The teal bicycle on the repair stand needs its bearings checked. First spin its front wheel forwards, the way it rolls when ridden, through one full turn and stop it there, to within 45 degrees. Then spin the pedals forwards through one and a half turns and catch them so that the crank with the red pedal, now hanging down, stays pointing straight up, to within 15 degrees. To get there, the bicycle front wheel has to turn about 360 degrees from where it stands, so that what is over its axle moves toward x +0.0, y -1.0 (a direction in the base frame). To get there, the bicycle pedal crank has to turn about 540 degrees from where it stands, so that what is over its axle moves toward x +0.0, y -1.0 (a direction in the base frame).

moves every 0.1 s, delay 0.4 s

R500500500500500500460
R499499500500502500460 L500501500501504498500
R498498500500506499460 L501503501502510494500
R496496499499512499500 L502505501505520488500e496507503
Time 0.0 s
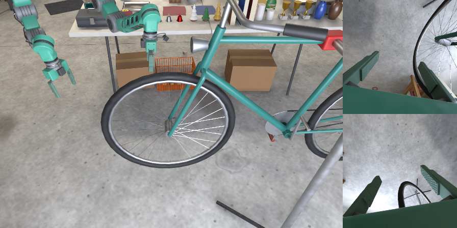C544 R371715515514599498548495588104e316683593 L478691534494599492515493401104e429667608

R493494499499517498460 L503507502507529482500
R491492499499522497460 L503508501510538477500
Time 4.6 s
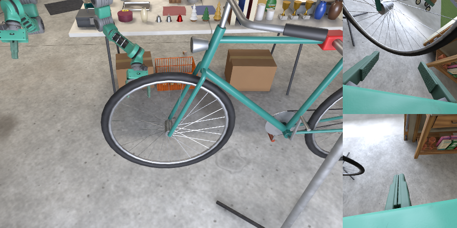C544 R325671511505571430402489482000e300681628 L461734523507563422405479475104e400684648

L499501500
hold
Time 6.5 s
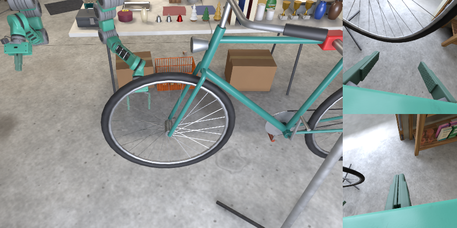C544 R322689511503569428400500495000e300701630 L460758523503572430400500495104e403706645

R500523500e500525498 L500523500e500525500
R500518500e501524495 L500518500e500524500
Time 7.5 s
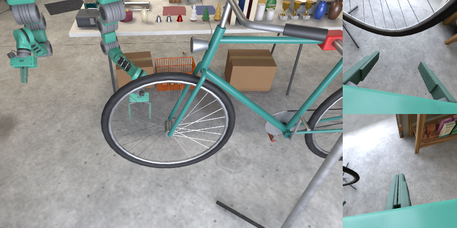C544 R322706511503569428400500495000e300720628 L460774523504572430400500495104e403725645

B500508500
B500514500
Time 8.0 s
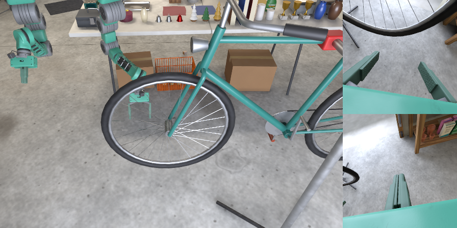C544 R323706511503569428400500495000e301720629 L460775523503572430400500495104e405725645

B499539500
B499544501
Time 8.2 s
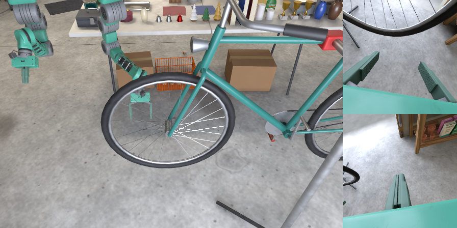C544 R326706511503569428400500495000e305720629 L463775524503572430400500495104e409725645

B499550501
B499554500
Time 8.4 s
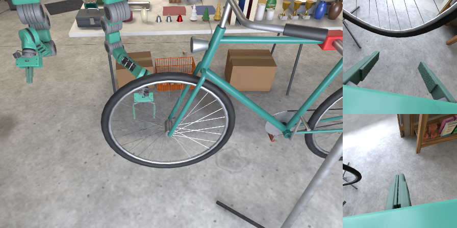C544 R332706511503569428400500495000e312720629 L469775524504572430400500495104e415725646

B499559500
B499562500
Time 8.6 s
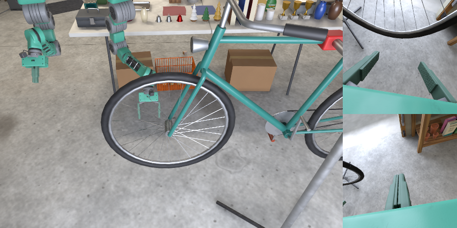C544 R338706512503569428400500495000e316720630 L475775525503572430400500495104e419725646

B499566501
B499569500
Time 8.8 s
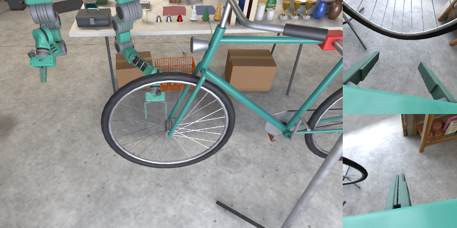C544 R351706513503569428400500495000e332720631 L488775526504572430400500495104e435725647

B499571500
B499573500
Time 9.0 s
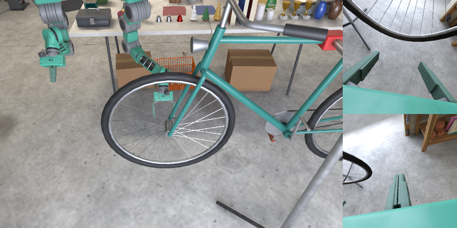C544 R361706513503569428400500495000e338720631 L498775526504572430400500495104e441725648

R500500500 B499575501
B499576501
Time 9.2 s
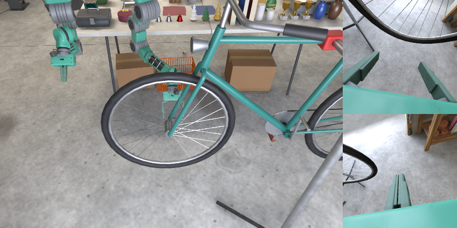C544 R378706514504569428400500495000e359720632 L515775528504572430400500495104e463725649

B498577501
B498576500
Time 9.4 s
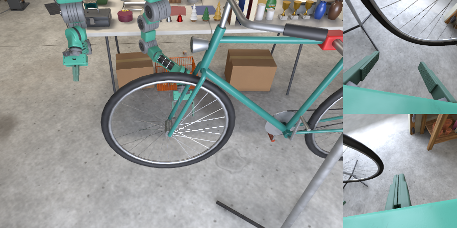C544 R389706515504569428400500495000e367720633 L527775528504572430400500495104e470725650

B499576500
B499574500
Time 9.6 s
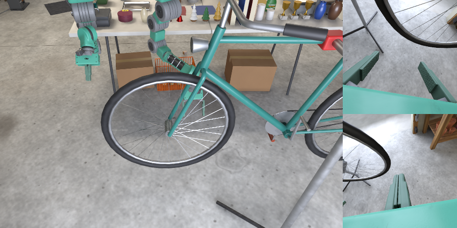C544 R405706516504569428400500495000e382720634 L542775529504572430400500495104e485725651

B499573501
B499571501
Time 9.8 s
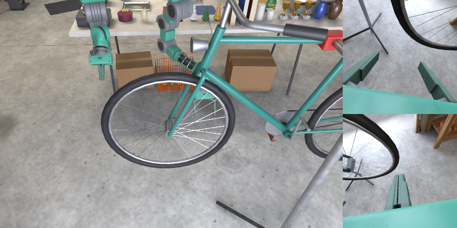C544 R422706517504569428400500495000e398720635 L559775530504572430400500495104e502725652

B499567500
B499565500
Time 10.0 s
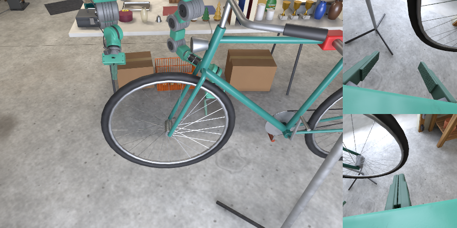C544 R437706519504569428400500495000e414720636 L574775532504572430400500495104e517725653

B499561500
B499557501
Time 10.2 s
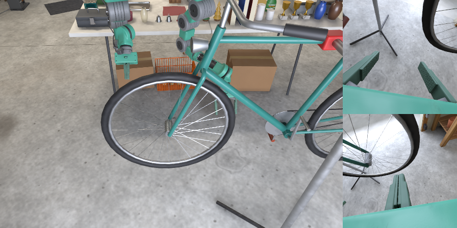C544 R453706519504569428400500495000e430720637 L590775533504572430400500494104e533725654

B499553500
B499548500
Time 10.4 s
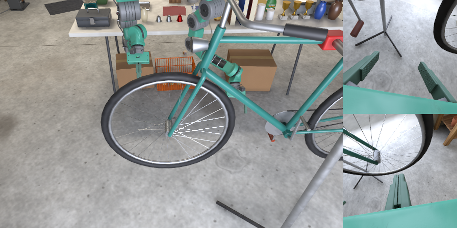C544 R467706520504569428400500495000e444720638 L604775534504572430400500494104e547725655

B499542500
B499537501
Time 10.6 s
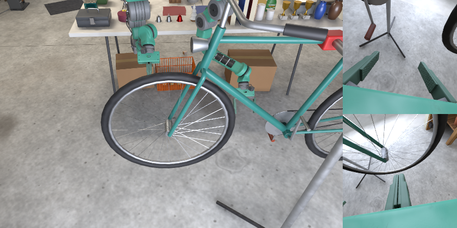C544 R480706521504569428400500495000e457720639 L617775535504572430400500494104e560725656

B499531500
B500525500
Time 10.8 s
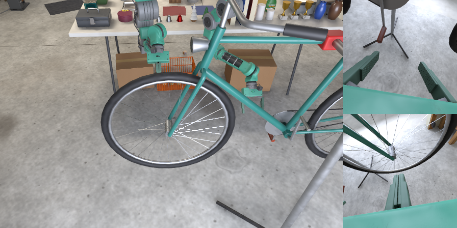C544 R492706522504569428400500495000e468720640 L629775536504572430400500494104e571725657

B500519500
B500512500
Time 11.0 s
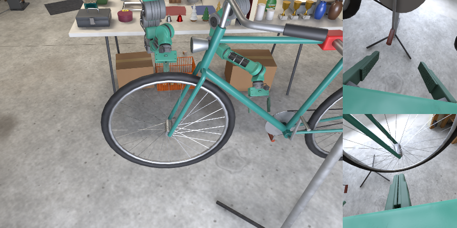C544 R501706523504569428400500495000e477720640 L638775536504572430400500494104e580725658

B500506500
hold
